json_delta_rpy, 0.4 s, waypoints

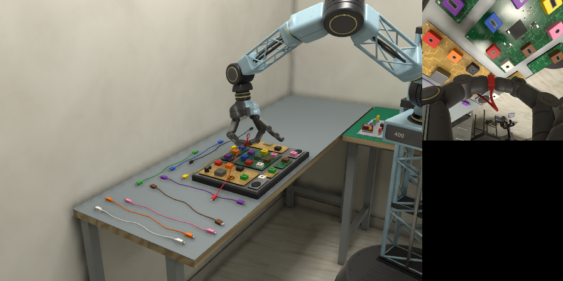R 488 -495 121, 4 20 -98, -85 52 7, 4, tips 0 -17 157, 30 126 155, 0 10 160, -30 123 158. Base. Camera 1614 588 739, -61 -71 -36, -75 66 -3

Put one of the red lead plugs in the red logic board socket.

{"arm": {"position": {"x": -11.2, "y": -3.5, "z": -31.4}, "rotation": {"roll": 0.9, "pitch": -0.3, "yaw": 0.0}, "grip": 0.00, "thumb": {"thumb_x": 0.0, "thumb_y": 21.9, "thumb_z": -14.7}, "index": {"index_x": 0.0, "index_y": 0.3, "index_z": -0.3}, "middle": {"middle_x": 0.0, "middle_y": -33.8, "middle_z": -27.6}, "ring": {"ring_x": 0.0, "ring_y": 3.9, "ring_z": -3.9}}}
